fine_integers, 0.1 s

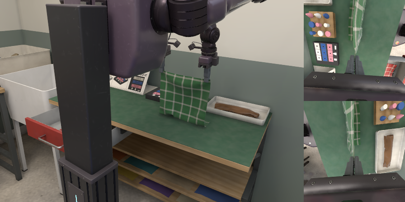R 522 -105 1064, 10 0 -99, 99 5 10, 2. L 512 144 1068, 10 1 -99, -99 -4 -11, 2. Base. Camera -526 -546 1404, 75 54 -38, 59 -81 2
52245,-10486,106436,21170,22160,1122,193,51194,14382,106841,-22057,21243,-1094,192,0,0,0

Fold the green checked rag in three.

50203,-10650,104463,21006,21970,1498,0,49053,14278,104901,-21896,21071,-1508,0,-3,20,1
